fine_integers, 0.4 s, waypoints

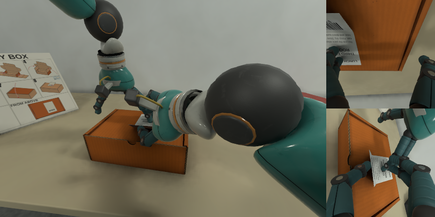R 481 45 124, 73 51 -45, 62 -22 76, 35, tips 0 -27 146, 12 25 146, -12 24 146. L 556 119 97, 20 1 -98, 18 98 4, 126, tips 0 85 139, 12 -86 139, -12 -84 140. Base. Head 0 24. Camera 199 0 275, 91 0 -41, 0 -100 0
48108,4464,12405,17283,18224,15170,3475,0,-2728,14585,1151,2477,14645,-1152,2436,14620,55576,11913,9679,2648,29319,351,12610,0,8539,13915,1152,-8572,13940,-1152,-8393,14018,0,0,0,9,4181

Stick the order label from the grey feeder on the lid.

46708,4263,12605,17248,18186,15179,3241,0,-2506,14553,1151,2443,14644,-1152,2448,14614,55518,12347,9116,2699,29376,916,12610,0,8486,13983,1152,-6772,14740,-1151,-8335,14044,-21,-39,4,9,4194
